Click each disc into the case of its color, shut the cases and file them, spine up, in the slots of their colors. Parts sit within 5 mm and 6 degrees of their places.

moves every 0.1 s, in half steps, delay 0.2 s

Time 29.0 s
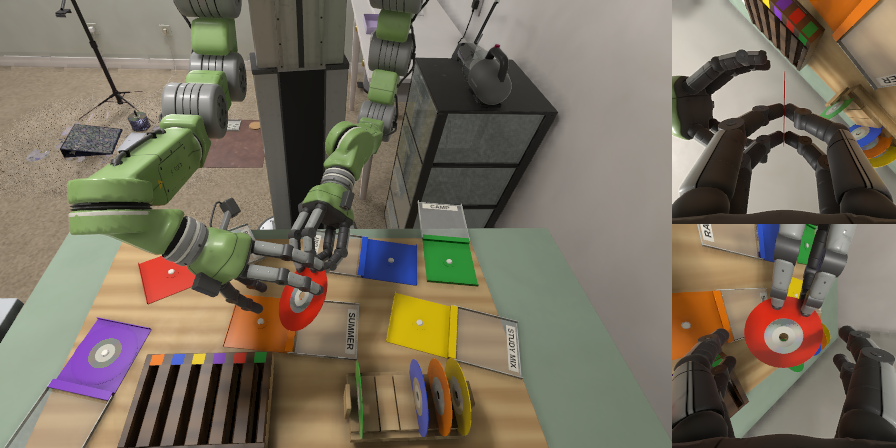C548 R487621320571571504570430486123t519430647i518570647m482569647r482431647e441590393 L495622332474530408571570503000t518506646i518494646m482494646r482506646e533631458

R518516504t500506500i500495500m500495500r500505500
R510506503m500495500
R504502504i500496500r500503500
Rt500502501i500496501m500495501r500504501
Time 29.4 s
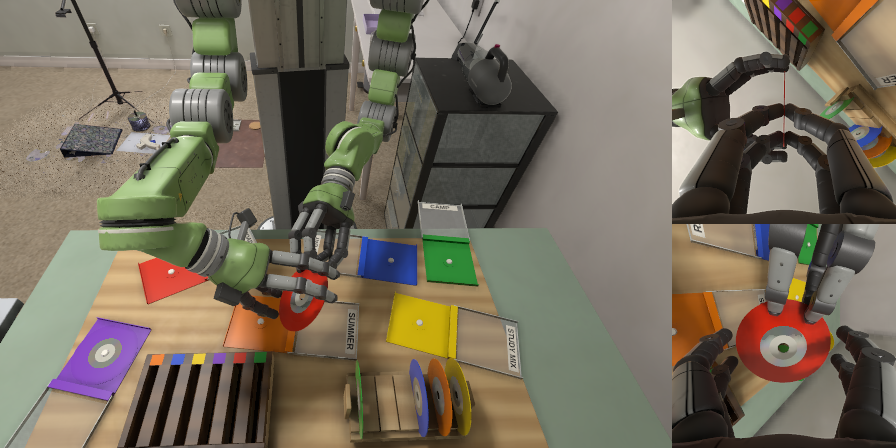C548 R491625320571571505570431486113t519436647i518565647m482564647r482436647e443592393 L495622332474530408571571503000t518506646i518494646m482494646r482506646e533631458

Rt500499500i500499500m500499500r500501500
Rt500500501i500498500m500497500r500503500
Rt500503501i500493501m500493501r500507501
Rt500504499i500497499m500497499r500503499
Rt500509499i500497499m500501499r500498499
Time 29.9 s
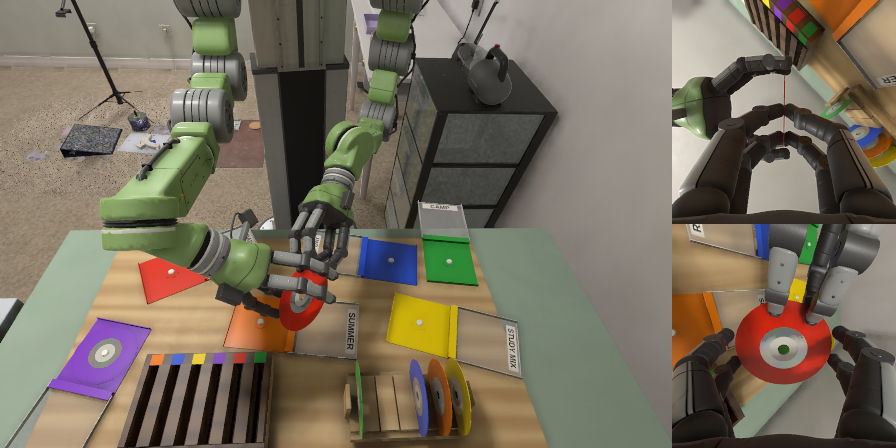C548 R491625320571571505570430486107t519437648i518561647m482560647r482440647e443592393 L495622332474530408571571503000t518506646i518494646m482494646r482506646e533631458

Rt500500499i500499500m500498500r500502500
Rt500501501i500494502m500492502r500507502
hold
Rt500505501i500492501m500491501r500508501
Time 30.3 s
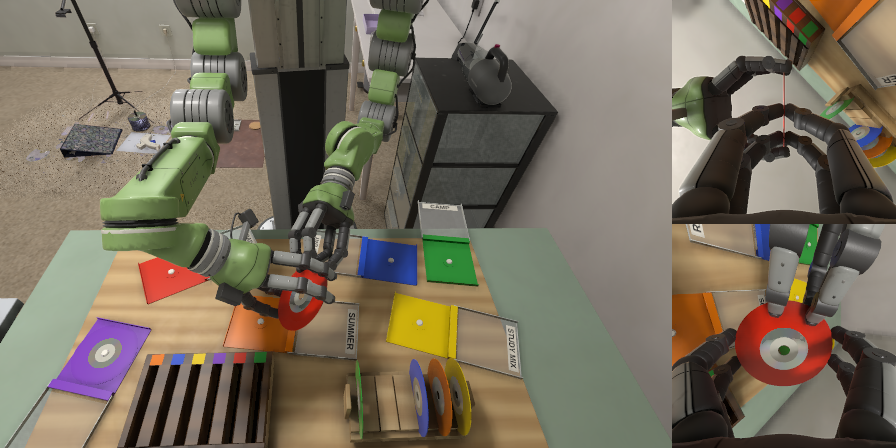C548 R491625320571571505570430486104t519440647i518559647m482559647r482440647e443592393 L495622332474530408571571503000t518506646i518494646m482494646r482506646e533631458

hold
hold
hold
Lt500492496i500511495m500510496r500489495
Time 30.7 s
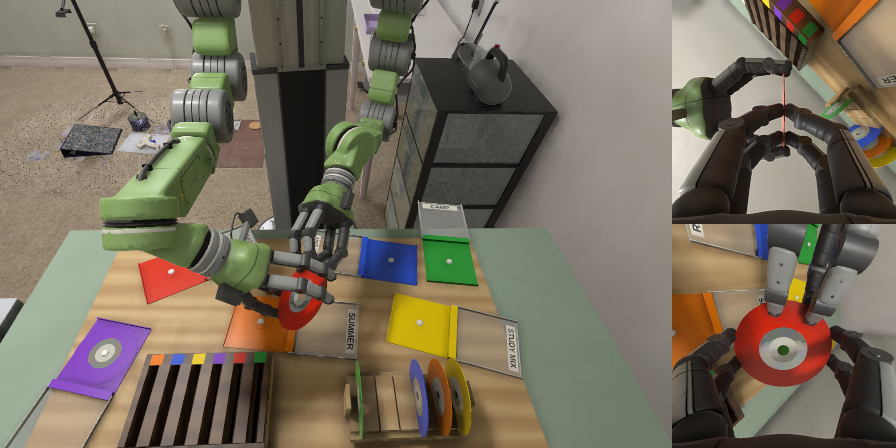C548 R491625320571571505570431486101t519441647i518558647m482558647r482441647e443592393 L495622332474530408571570503000t518506646i518494646m482494646r482506646e533631458

Lt500497499i500504499m500504499r500496499
Lt500501500i500499500m500499500r500501500
Lt500501500i500499500r500501500
Lt500502499i500498499m500498499r500502499
Lt500502500i500498500r500502500
Lt500506500i500494500m500494500r500506500
Lt500506500m500494500
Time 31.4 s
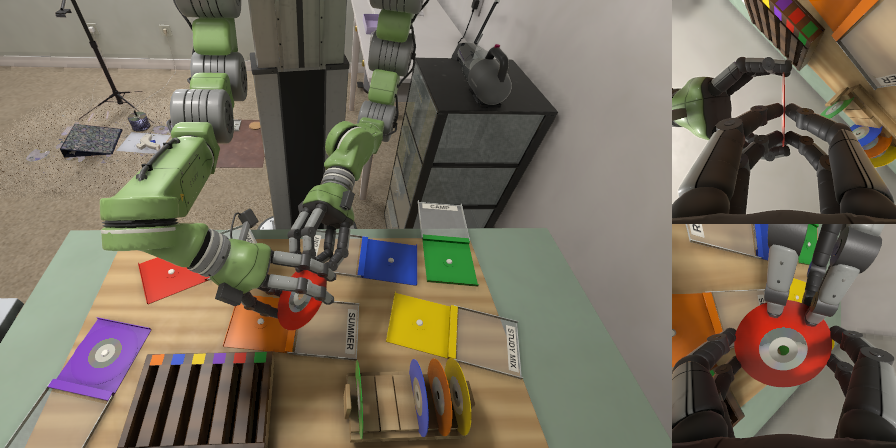C548 R491625320571571505570431486101t519441647i518558647m482558647r482441647e443592393 L495622332474530408571571503002t518509646i518491646m482492646r482509646e533631458

hold
Lt500502500
L502498504m500498501
L505494515r500501501
R496500504502500502500 L507490527i500499500
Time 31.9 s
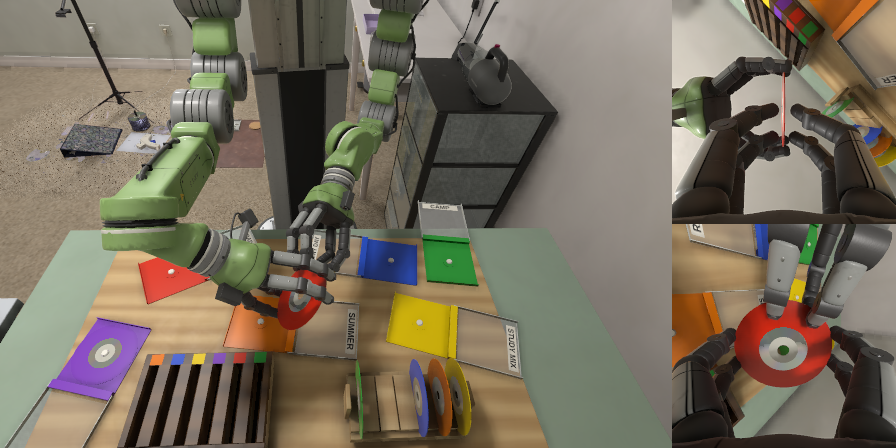C548 R491625320571571505570430486101t519441647i518558647m482557647r482441647e443592393 L495622332474530408571571503013t518515646i518486646m482486646r482514646e533631458

R469504513505506509500 L510488539
R437510526508516517500 L516486540
R414518538514522523500 L544490525503500494500
R403522543515526528500 L574498503506500484500
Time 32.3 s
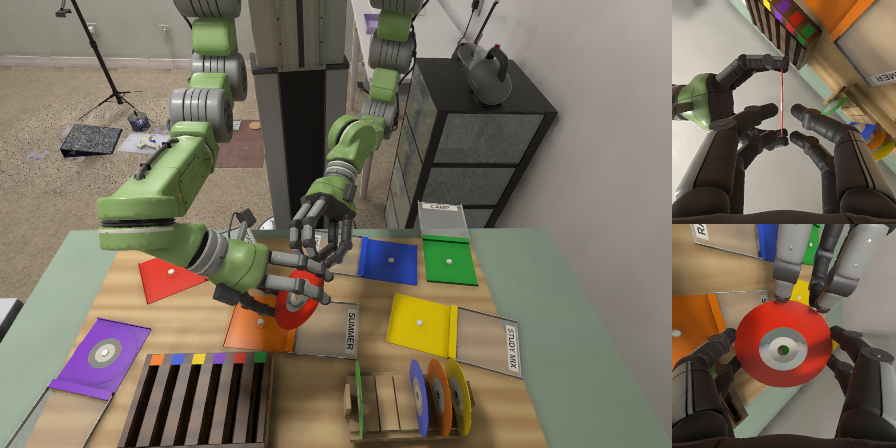C548 R487626321568573504573434481101t519441647i518558647m482557647r482441647e441592396 L497620338474530408571571503014t518515646i518485646m482485647r482515647e535631464

R401526544517528530500 L596506484511500475500
R403530548517528530500 L606510468513500467500
R404532551515530530500 L607514454516502461500
R404534551515532530500 L602516444518504458500
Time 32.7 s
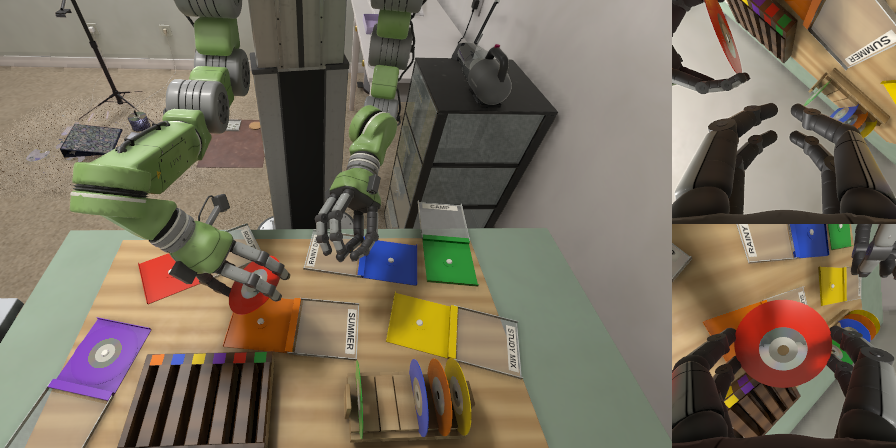C548 R466631330553585501578452460101t519441647i518558647m482557647r482441647e437593406 L513620337479538410580560506014t518515646i518485646m482485647r482515647e536630461

R404536551513532531500e492520543 L593522435523506456500e507484448
R406540553511532531500e496514522 L586528428525508454500e514466399
R408544553509534531500 L574536421527510454500
R410548553507534531500 L562542420526510456500
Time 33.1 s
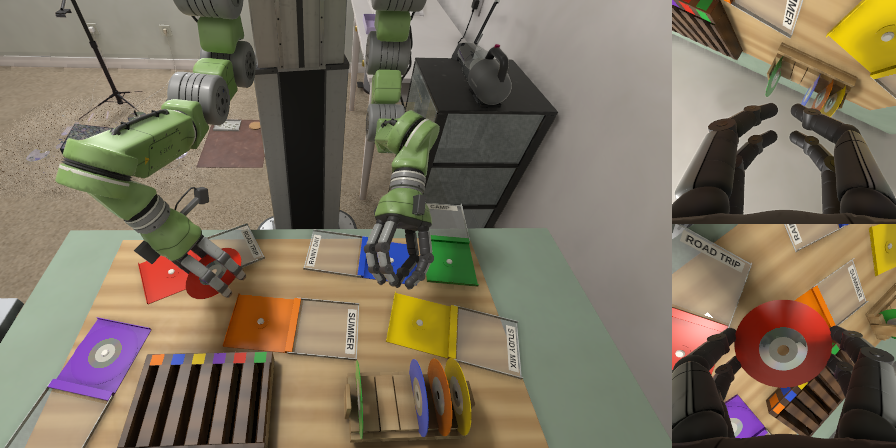C548 R445639340533594499574474438101t519441647i518558647m482557647r482441647e435596417 L535626324489555417594532509014t518515646i518485646m482485647r482515647e538624442

R412552551507534531500 L541540432522508466500
R419558548507534531500 L521534448514504479500
R434554540505528527500 L507522473505502488500
R455544528502520518500 L501506494500500496500
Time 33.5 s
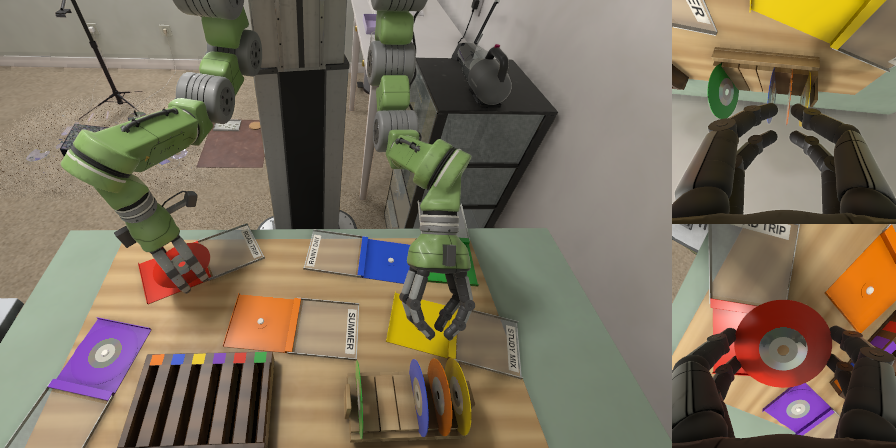C548 R425650351512599499560492420101t519441647i518558647m482557647r482441647e435602427 L547635308500570428600504504014t518515646i518485646m482485647r482515647e540617424

R476524516501512510500
hold
hold
hold
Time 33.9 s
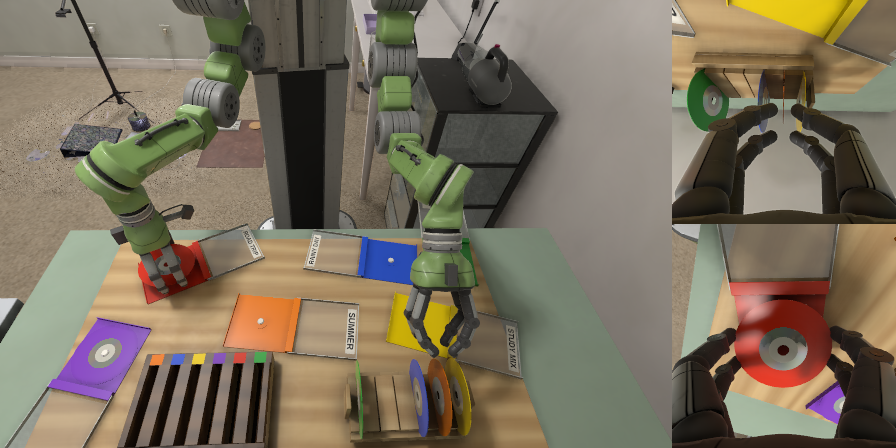C548 R417658355501600500549500413101t519441647i518558647m482557647r482441647e435606430 L547637306502571429600500504014t518515646i518485646m482485647r482515647e540617424

hold
hold
L498498502
hold
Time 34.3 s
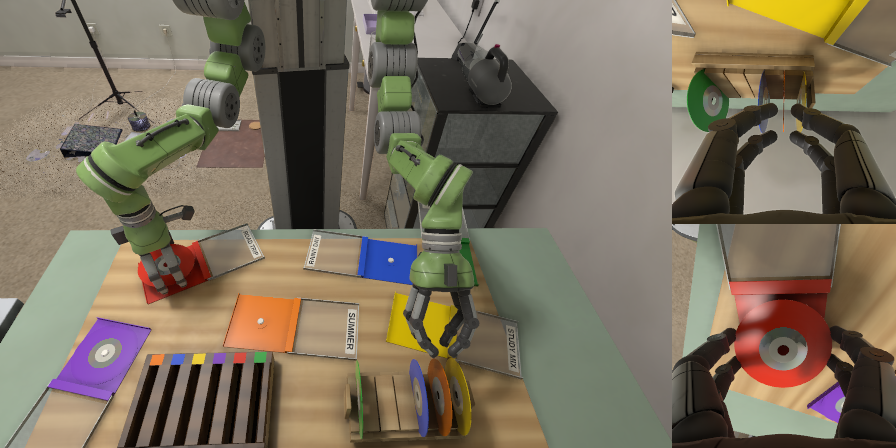C548 R417658355500600500549500413101t519441647i518558647m482557647r482441647e435606430 L547637306503571429600500504014t518515646i518485646m482485647r482515647e540617424

hold
hold
R500514504 L501512490
R499528506 L502522478
R500528504 L502522476
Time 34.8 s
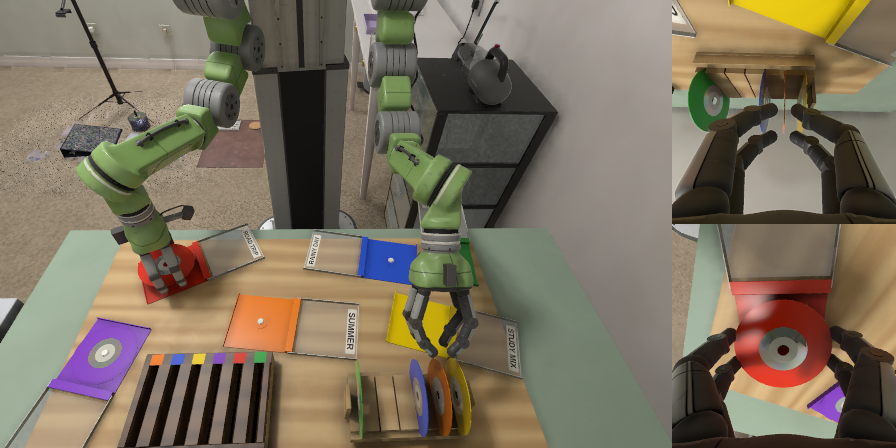C548 R417658355500600500549500413101t519441647i518558647m482557647r482441647e435606430 L547637306503571429600500504014t518515646i518485646m482485647r482515647e540617423

R500518502500500502500 L502518480
R502510502 L501512488
L500506496
hold
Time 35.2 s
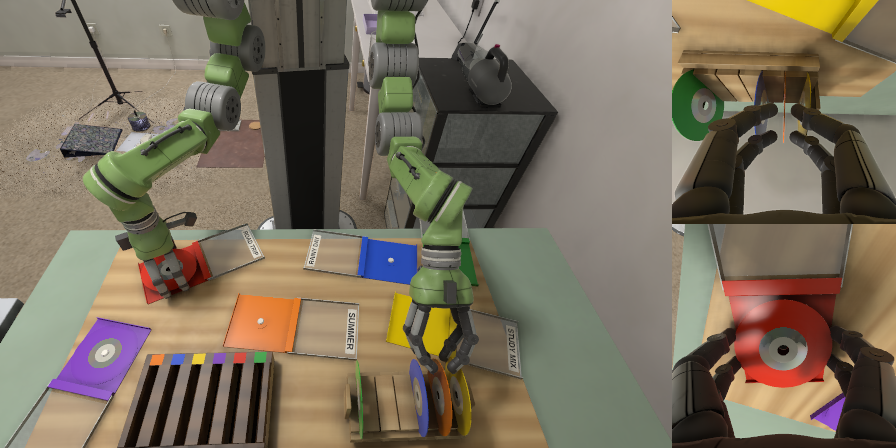C548 R416663356500600500549500413101t519441647i518558647m482557647r482441647e436608430 L547642301503571430600500504014t518515646i518485646m482485647r482515647e540615420

L500500500
Ri500495500m500495500r500505500 Lt500498501i500502501m500503500r500496500
Rt500501500i500498500m500498500r500502500 Lt500496501i500504501m500506500r500494500
Rt500499500i500501500m500501500r500499500 Lt500495500i500505500r500494500
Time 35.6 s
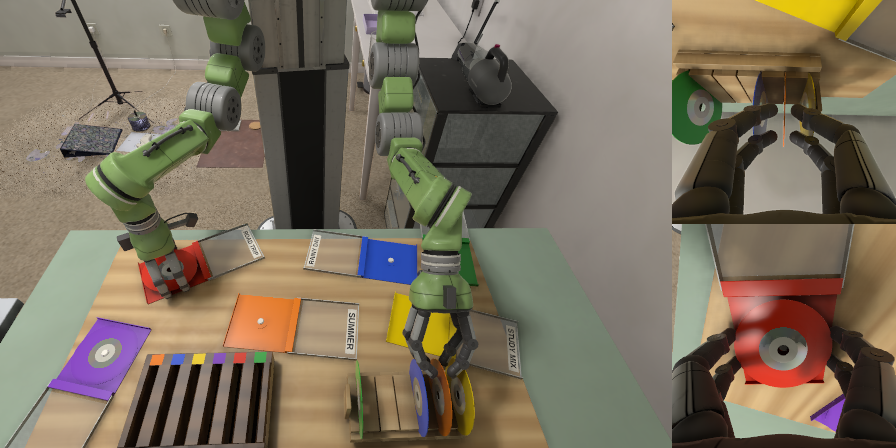C548 R417663356500600500549500413101t519440647i518558647m482557647r482441647e436608430 L547643300503571429600500504014t518515646i518485646m482485647r482515647e540615419

Rt500498500r500499500 Lt500494500i500506500m500506500r500494500
Rt500498500i500502500m500502500r500498500 Lt500494500i500506500m500506500r500494500
Rt500498500i500502500m500502500r500498500 Lt500495500i500506500m500506500
Rt500497500i500503500m500503500r500497500 Lt500498499i500504498m500504498r500496498
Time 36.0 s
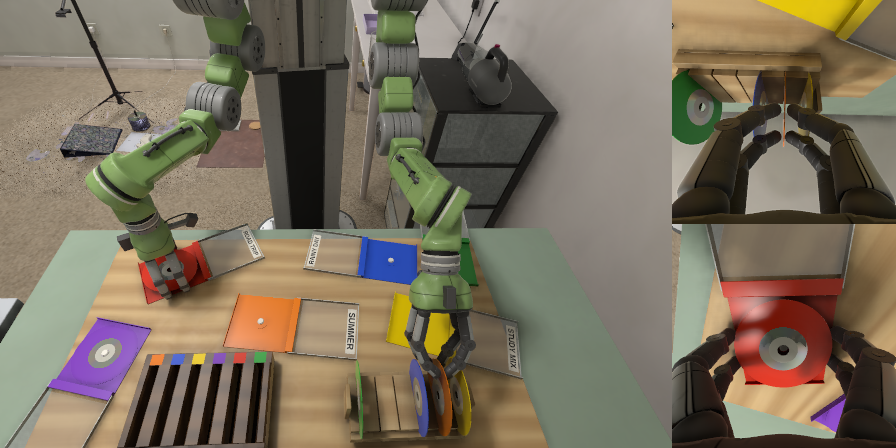C548 R417663356500600500549500413105t519439647i518560647m482559647r482439646e436608430 L547643300503571429600500504002t518508647i518491647m482491647r482508647e540615420

Rt500498500i500504500m500503500 Lt500496497i500507496m500507496r500492496
Li500506496
Ri500503500m500501500 Lr500493497
Ri500502500 Li500505498
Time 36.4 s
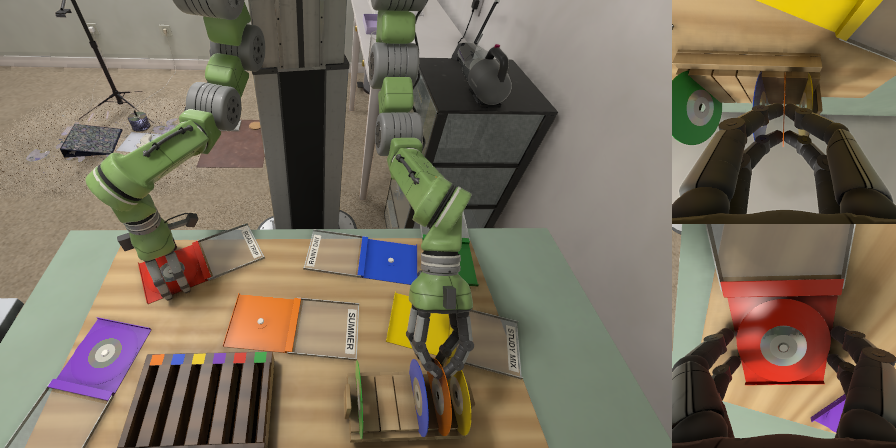C548 R417664356500600500549500413111t519436647i518562647m482562647r482436647e436608431 L547643300503571429600500504000t518507646i518493646m482493647r482506647e540615419

Ri500502500
Ri500501500
Ri500501501
hold
hold
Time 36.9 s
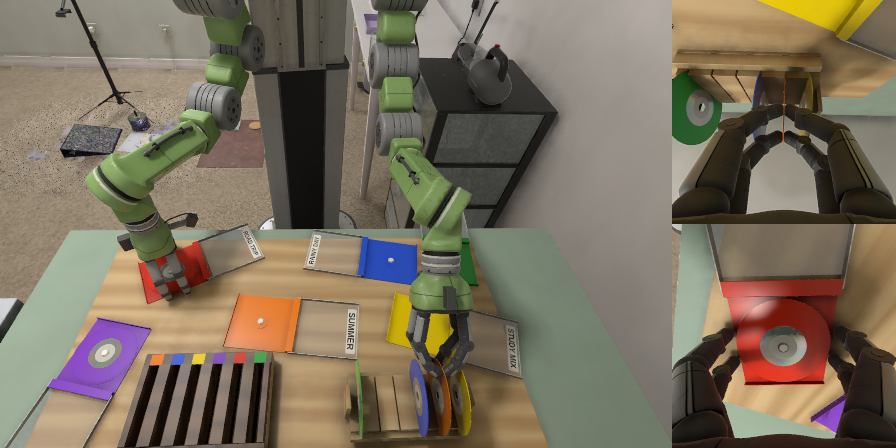C548 R417663356500600500549500413112t519436647i518564648m482563647r482436647e436608431 L547643300503571429600500504000t518506646i518493646m482493647r482506647e540615419

hold
R500490500i500500499
R500480502t500503500i500502499m500497500r500503500 L502496502
R500480502t500509500i500496499m500492500r500509500 L502488502
R502490502t500512500i500490499m500488500r500512500 L500480504
R502494502t500510500i500490499m500488500r500512500 L500468502
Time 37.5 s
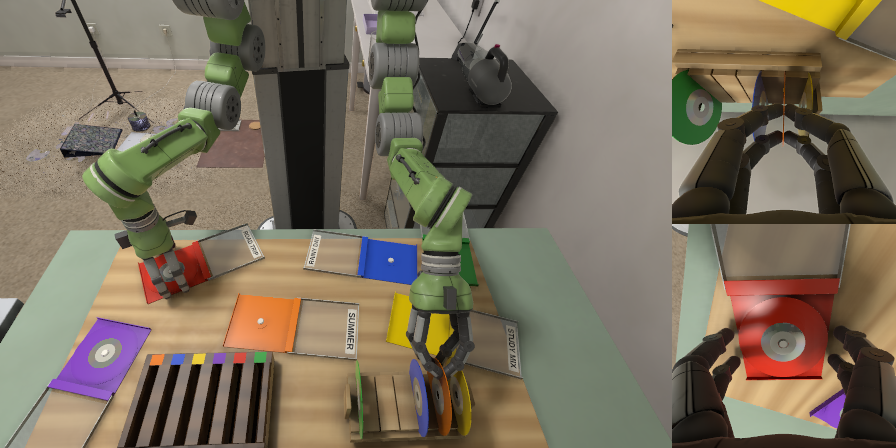C548 R416661356500600500549500413108t519439647i518563647m482559647r482440647e436607430 L548642300503571429600500504000t518506646i518493646m482493647r482506647e540615419

Rt500506500i500490500m500488500r500512500 L500460502
R500498502t500504500i500488500m500488500r500512500 L500456502
Rt500504500i500488500m500489500r500512500 L501456506
Rt500506500i500489500m500495500r500505500 L499452526
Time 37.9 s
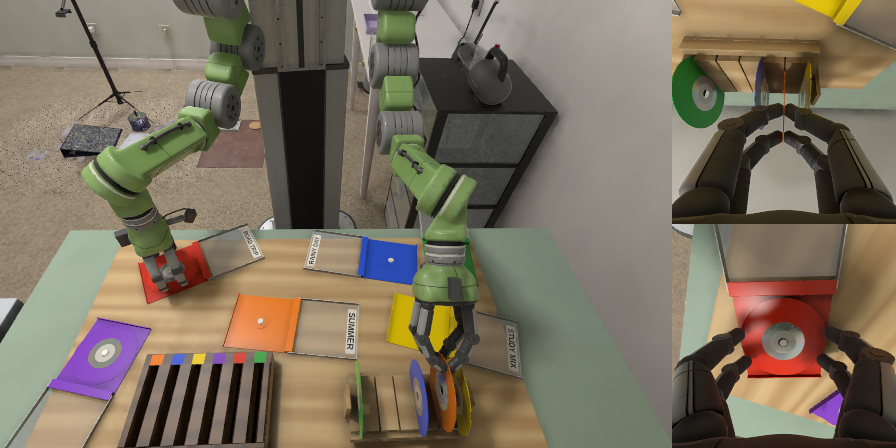C548 R417660356500600500549500413084t519450647i518550647m482544647r482455646e436607430 L547635300503571429600500504000t518506646i518493646m482493647r482506647e540613418

Rt500508500i500495500m500496500r500505500 L500452544
Rt500509500i500495500 L500468536
Rt500498500m500497500r500503500
Rt500502499i500490499m500491499r500508499
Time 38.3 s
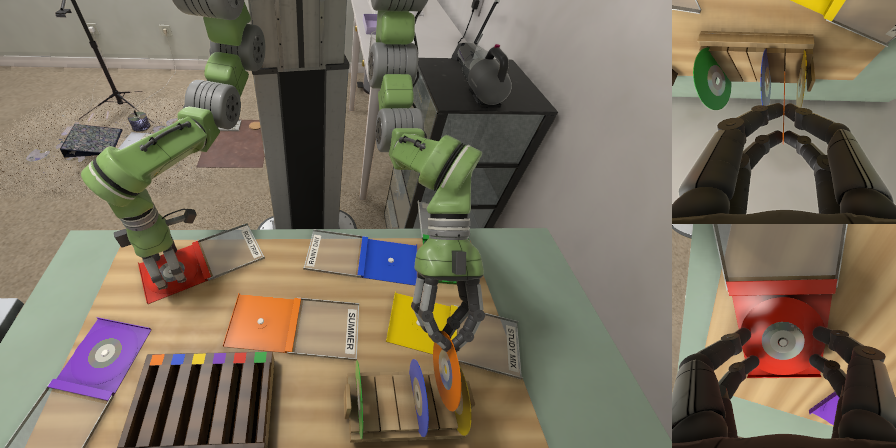C548 R417660356500600500549500413065t519459647i518540647m482538647r482462647e436607430 L547626306503570429600500504000t518506646i518493646m482493647r482506647e540613421

Rt500500499i500499500m500499500r500501500 L500500500
Rt500506500i500496500m500496500r500504500
Ri500503500m500504500r500496500
Rm500503500r500497500
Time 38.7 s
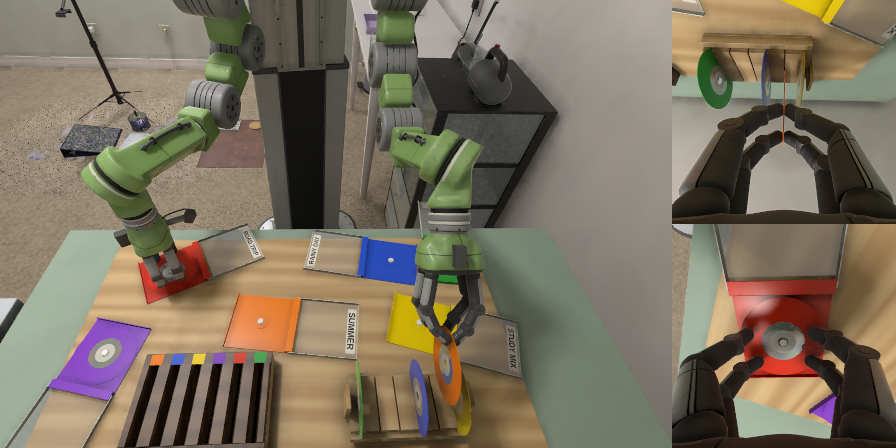C548 R417660356500600500549500413059t519460646i518535647m482534646r482466646e436607430 L547626306502571429600500504000t518506646i518493646m482493647r482506647e540613421

hold
R500500502 L500494504i500507497m500509496r500491495
R500506502498502500500 L499462512494498499500t500493496i500512494m500514493r500486492
R500512502 L495428526488498501500t500491496i500515493m500516492r500484491
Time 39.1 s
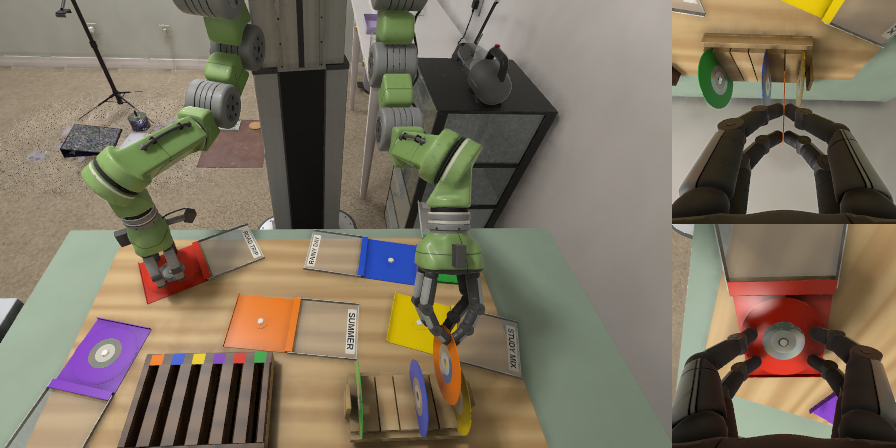C548 R417660356500600500549500413058t519463647i518537646m482536646r482464646e436607430 L547625306503571429600500504000t518506646i518493646m482493647r482506647e540613421

R500516504 L483414547481498508500t500491496m500516492
R500518502 L466422563476498518500i500514494
R500528504 L437462568477498530500
R500536504i500500501 L411508563482500538500
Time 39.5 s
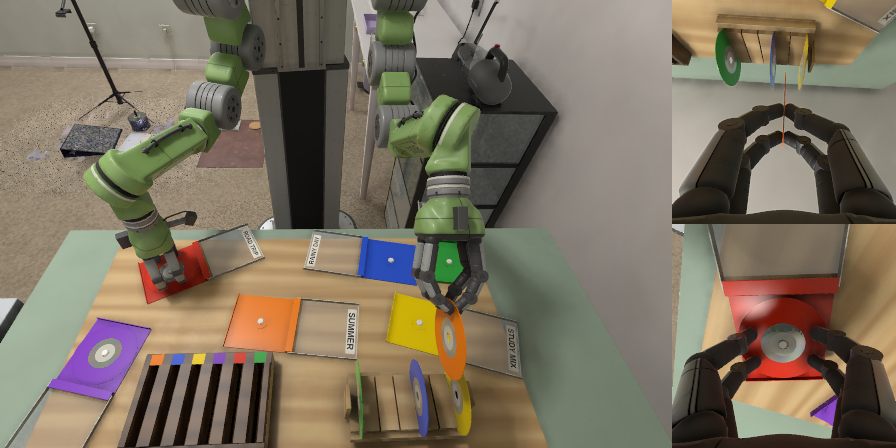C548 R416662356499600499548499413058t519463647i518537646m482536646r482463646e436608431 L543609315500561421600507505000t518506646i518494646m482493646r482505646e539615428

R500542504502500498500m500501501r500500501 L396536552486502541500
R500544504t499500500 L388546539490504541500
L384548533492506541500
R499542506t499501501i500501502m500502501 L383544528492508539500
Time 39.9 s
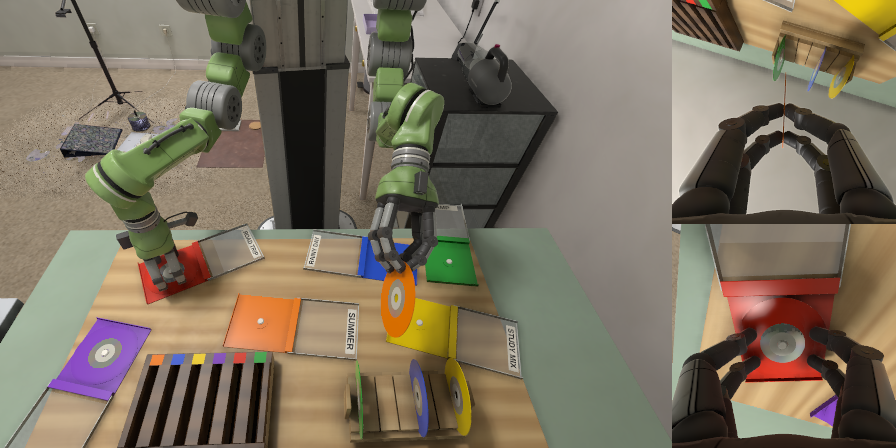C548 R416662355499600499548499413058t519462646i518536646m482536646r482463646e435608430 L523613328484549414593536503000t518506646i518494646m482493646r482505646e535624445

R499524506r500501502 L383542526492510539500
R499502506m500503501 L385538527494510540500
R502482504i500501502 L405530527495508534500
R502466504m500501500r500499501 L433518525493508527500
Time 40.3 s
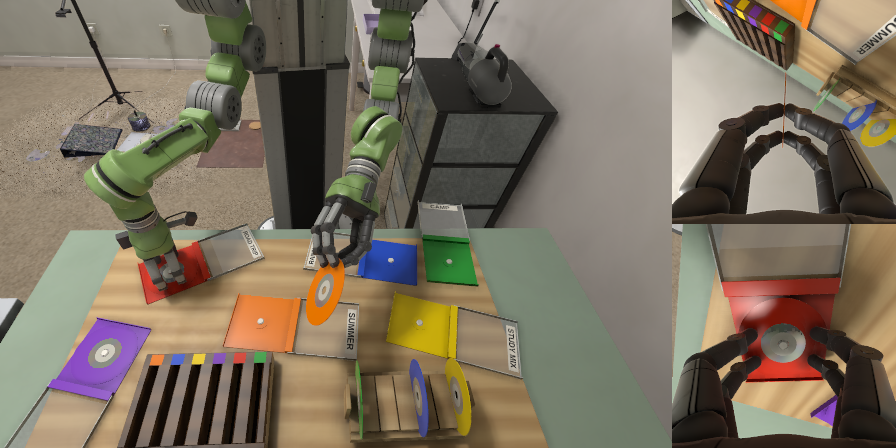C548 R416662356500600500548500412058t518463647i518537647m482537647r482464647e435608430 L498622334466537414579561495000t518506646i518494646m482493646r482505646e534629457

R502468502i500500499m500499500r500499500 L468508521496506516500
R502484504t501500500i500499499 L493500511
Rr500500499
hold
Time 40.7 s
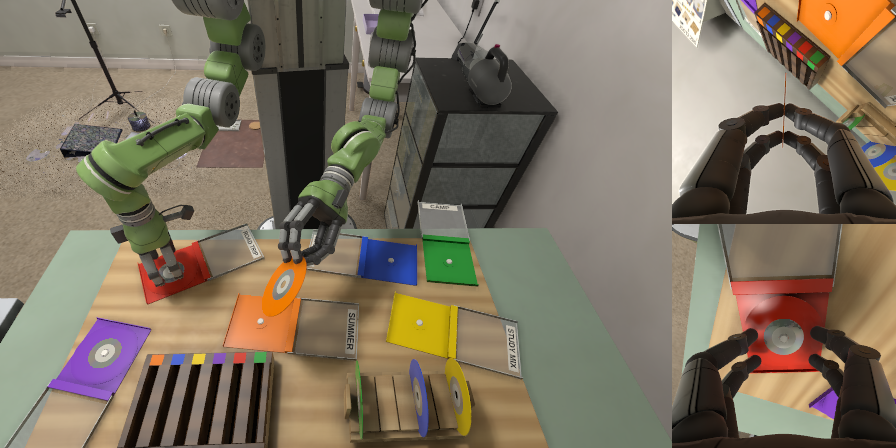C548 R416657356500600499548500412058t518463647i518537647m482538647r482463647e435605430 L489624338459530414571570491000t518506646i518494646m482493646r482505646e534630461

hold
hold
R516494498500478500500t500494500i500505500m500505500r500495500 L532486485
R533488491500454500500t500491500i500508500m500508500r500491500 L566472466
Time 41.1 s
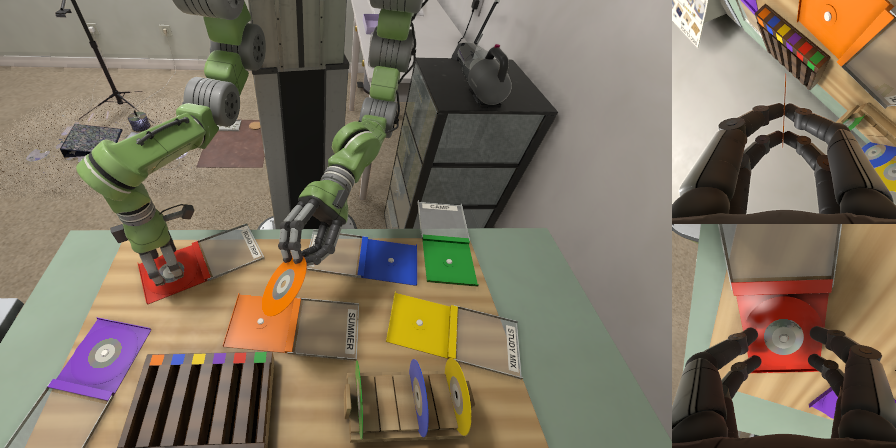C548 R416657356500600500548500412058t519463647i518537647m482537647r482463647e435605430 L489624337459531414571570491000t518506646i518494646m482493646r482505646e534630461

R554488481500438500500e508524483 L592474449e502492476
R571492475500430500500 L605482440
R581494470500426500500 L611486437
R586494468500426500500 L609488439
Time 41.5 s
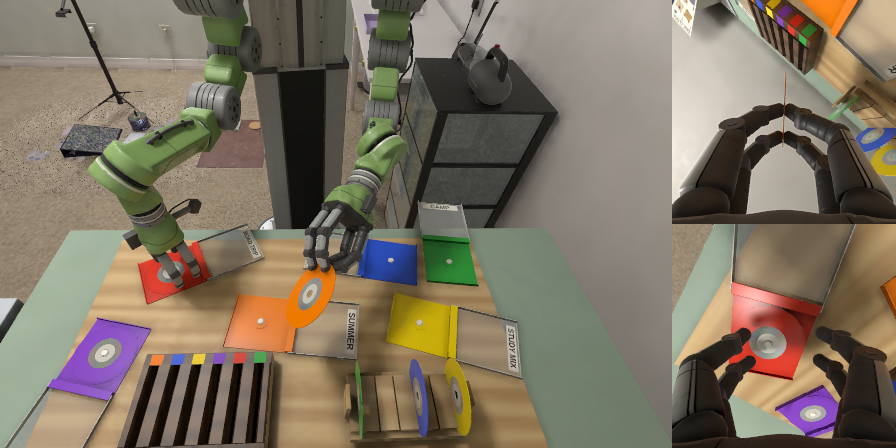C548 R427656352500600500580500440074t519455647i518544647m482545647r482455647e437609427 L506620327459530414570570491000t518506646i518494646m482493646r482505646e536628453

R589496471500426500500 L591494451
R589498471498428500500 L568494467
R592498469498426498500 L536496484
R592498467500426498500
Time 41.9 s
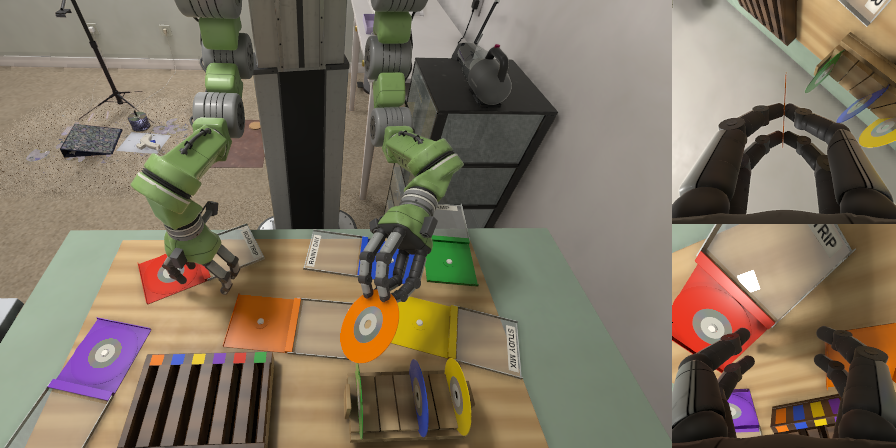C548 R446655345499600500600501491074t519455647i518545647m482545647r482455647e442609420 L525618316458530414570570491000t518506646i518494646m482493646r482505646e541625441

R592498467500426500500 L500498502
R592500467498428500500
R592502469498428498500
R590502469500428498500
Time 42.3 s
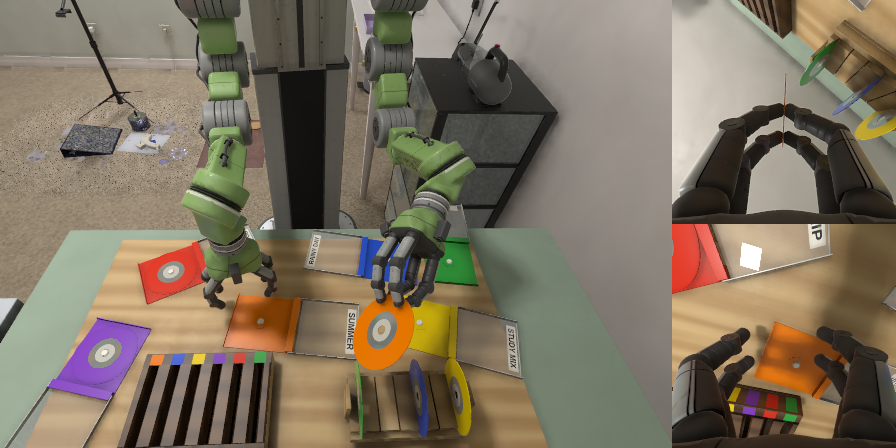C548 R466655337499600500590501545074t519455647i518545647m482545647r482455647e449608411 L527618315459530414571570491000t518506646i518494646m482493646r482505646e541625441

R586502468500426500500
R584502468498426500500
R579504472498428498500
R571506475498430498500
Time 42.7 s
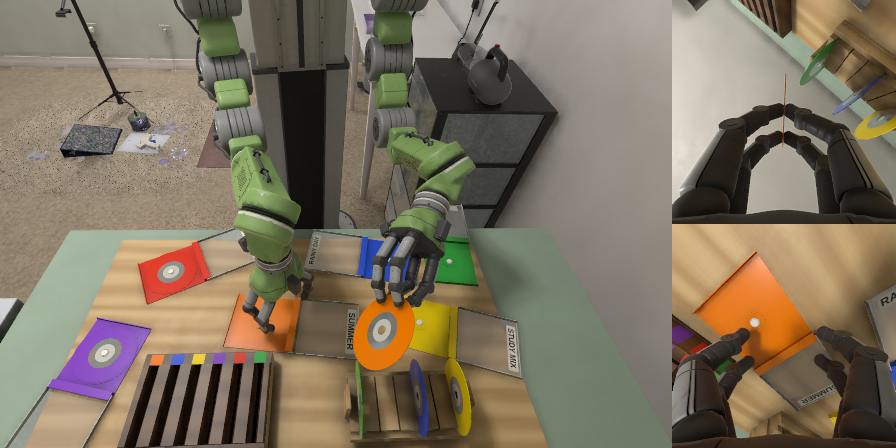C548 R485656330499600500553500585074t519455647i518545647m482545647r482455647e458606401 L527618315459531414571570491000t518506646i518494646m482493646r482505646e541625441

R550508483498440498500
R529508491498454498500
R510504497498476500500
hold
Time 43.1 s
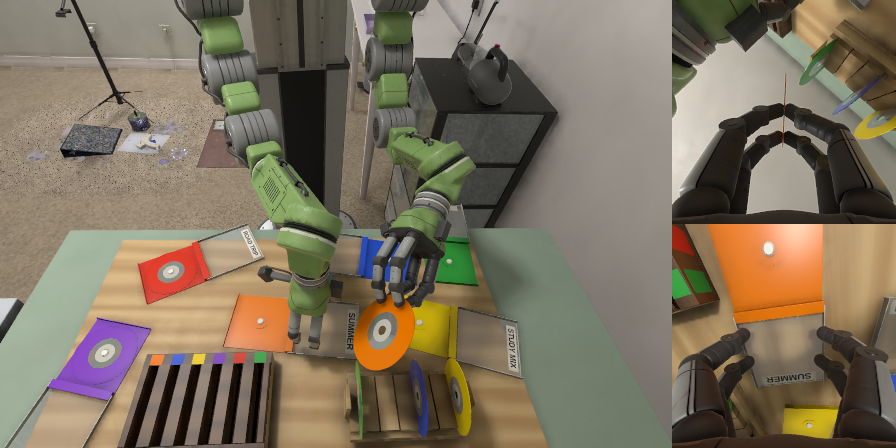C548 R496658326500600500511500599074t519455647i518545647m482545647r482455647e464604396 L527618315459531414571570491000t518506646i518494646m482493646r482505646e541625441

R498500502
hold
R498502502
R498514502
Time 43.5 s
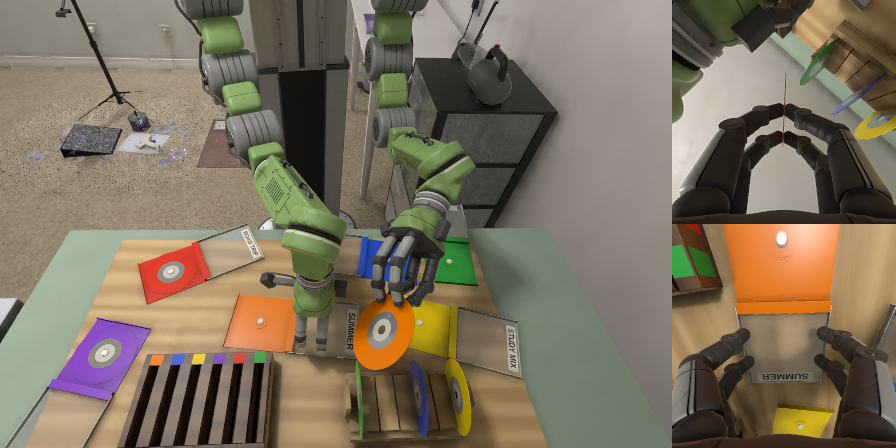C548 R497658326500600500508500600074t519455647i518545647m482545647r482455647e465604396 L527618315459530414571570491000t518506646i518494646m482493646r482505646e541625441

R498526504500500498500
R498524502
R498516502t500497500i500504500m500504500r500497500
R500506502500500500500t500494500i500506500m500506500r500494500
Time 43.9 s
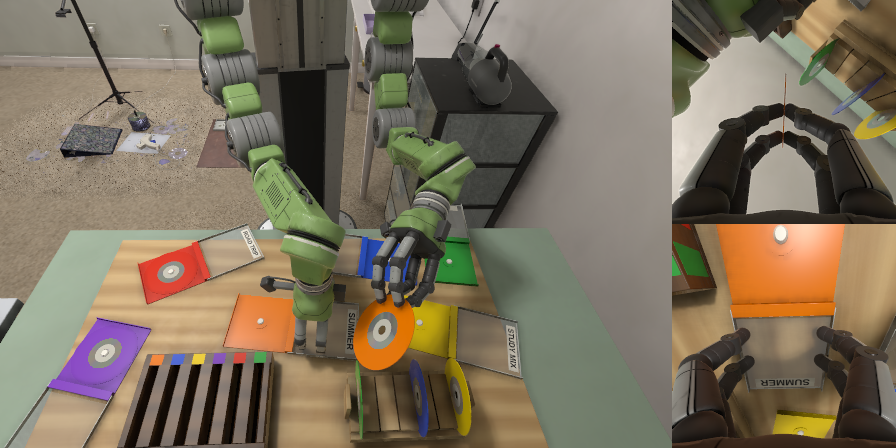C548 R497663326500600500508500600074t519455647i518545647m482545647r482455647e464606396 L527618315459530414571570491000t518506646i518494646m482493646r482505646e541625441

Ri500506500m500506500
Ri500507500m500505500
Ri500505499m500504499
Ri500505499r500497500
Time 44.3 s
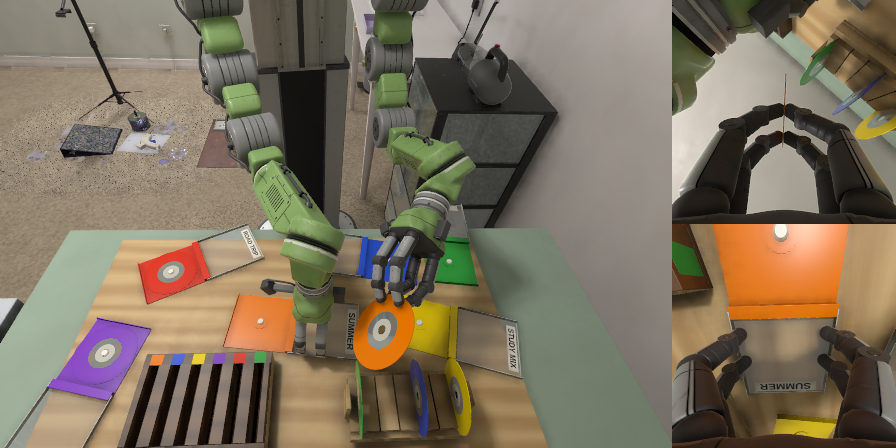C548 R497663326500600500508500600083t519451647i518550647m482550647r482451647e464606396 L527618315459530414571570491000t518506646i518494646m482493646r482505646e541625441

Rt499497499m500504499
Rt499496499r500496500
R499502506i500505500m500505500 Li500514493m500517492r500485493
R499502514r500495500
R500502524t500495500i500506500
R501502530r500495500
R501502528i500507499m500507499r500495499
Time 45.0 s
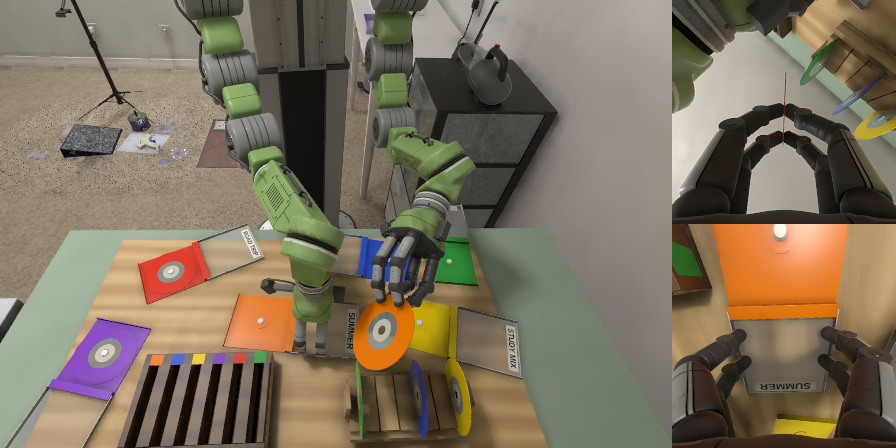C548 R497663327500600500508500600083t518450646i518549647m482549647r482450647e464607398 L527618315459531414571570491000t518506646i518494646m482494646r482506646e541625441

Ri500508499
R499502508i500509499m500508499r500495499
hold
Rt501501500i500501500m500501500r500501500
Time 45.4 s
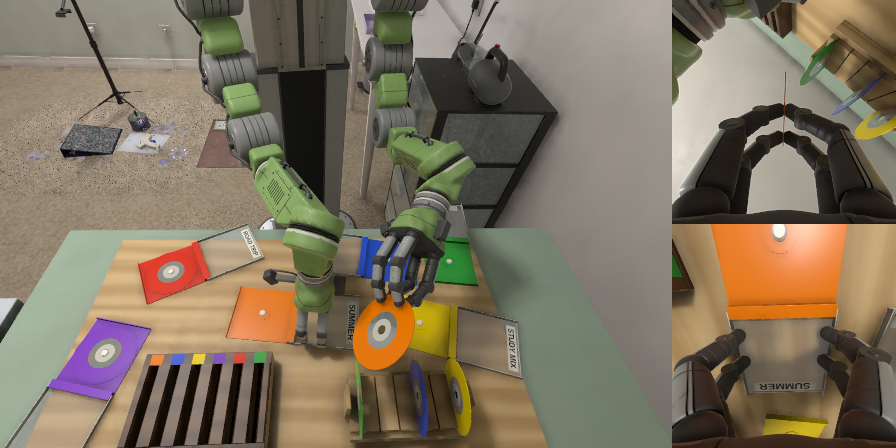C548 R497663331500600500508500600083t518450647i518549647m482549647r482450647e463608400 L527618315459530414571570491000t518506646i518494646m482494646r482506646e541625441

Rt501503500i500497500m500497500r500504500
Rt500508500i500489500m500489500r500511500
Rt500513499i500482499m500482499r500518499
Rt500513499i500481498m500481498r500518498
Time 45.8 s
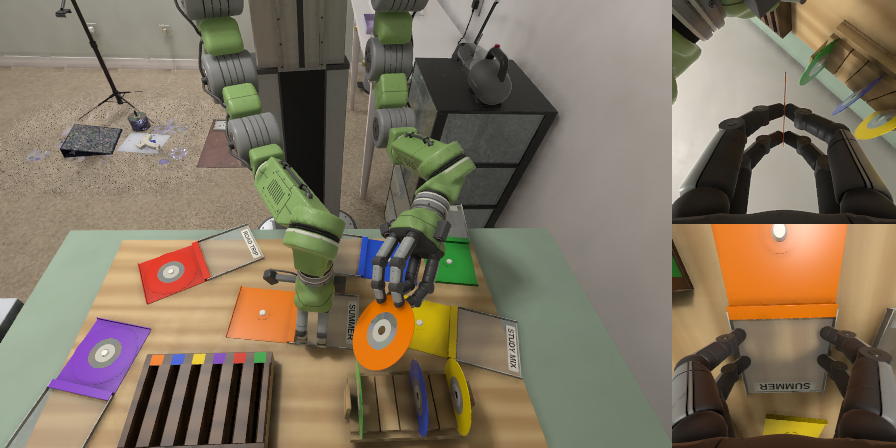C548 R497663331500600500508500600080t519452647i518547646m482547647r482452646e463608400 L527618315459530414571570491000t518506646i518494646m482494646r482506646e541625441

Rt500497500i500506500m500506500r500495500
Ri500515501m500514501r500487501
R498500502t500491501i500518501m500516501r500484501
Rt500497500i500513500m500510500r500489500
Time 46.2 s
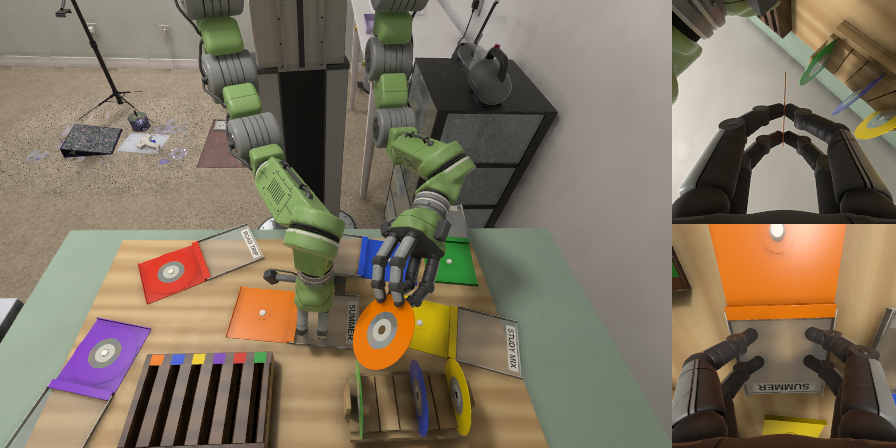C548 R497663331500600500508500600061t519460646i518536646m482536646r482463646e463608400 L527618315459530414571570491000t518506646i518494646m482494646r482506646e541625441

Rm500507500r500493500
Rm500504500
Ri500504500r500499500
R500498504m500501500
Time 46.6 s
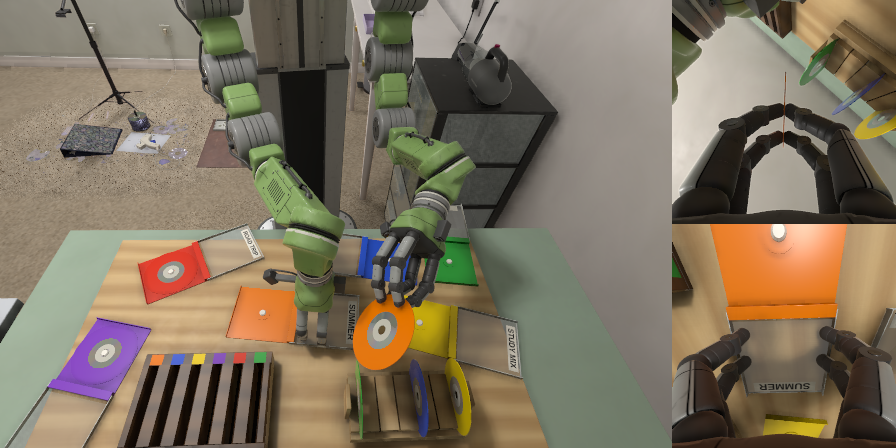C548 R497663331500600500508500600078t519454647i518548646m482548647r482450646e463608400 L527618315459530414571570491000t518506646i518494646m482494646r482506646e541625441

R500482504i500503500r500501500
R500466502i500502500
R498472502i500498500m500498500r500503500
Ri500496500m500497500r500504500
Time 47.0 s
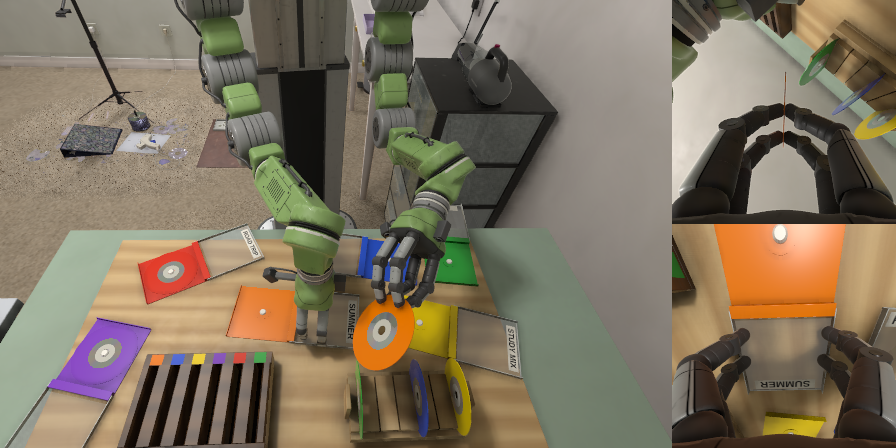C548 R497660331500600500508500600080t519455646i518551647m482549647r482450647e463607400 L527618315459530414571570491000t518506646i518494646m482494646r482506646e541625441

Ri500495500m500497500
R500498500
R500496500
R500484502
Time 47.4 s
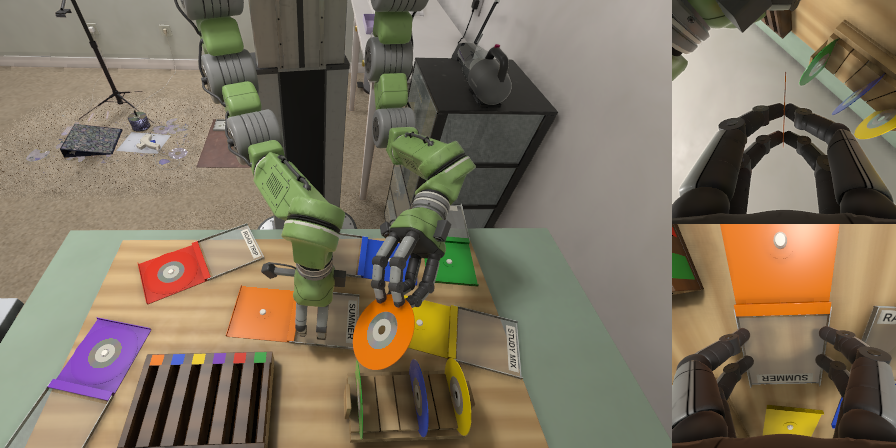C548 R497659331500600500508500600076t519455646i518546647m482546647r482454646e463607400 L527618315459530414571570491000t518506646i518494646m482494646r482506646e541625441

R500470502
R500468502
R500474502
R498486504
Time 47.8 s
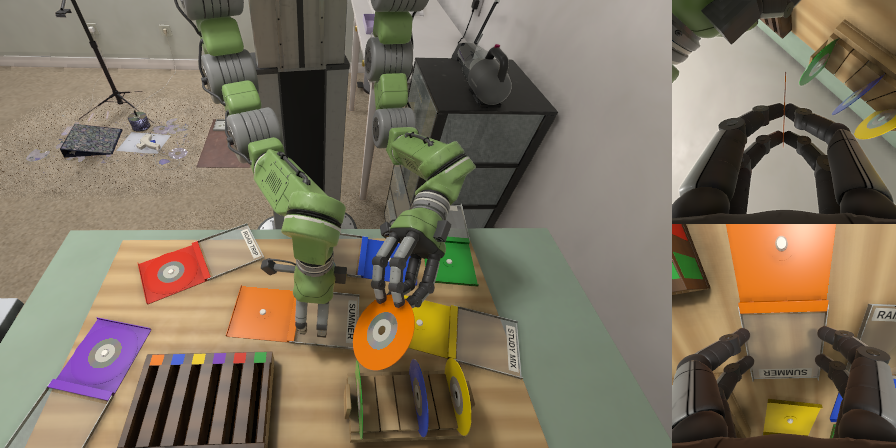C548 R497654331500600500508500600075t519455646i518546647m482546647r482454647e464605400 L527618315459530414571570491000t518506646i518494646m482494646r482506646e541625441

hold
hold
hold
hold
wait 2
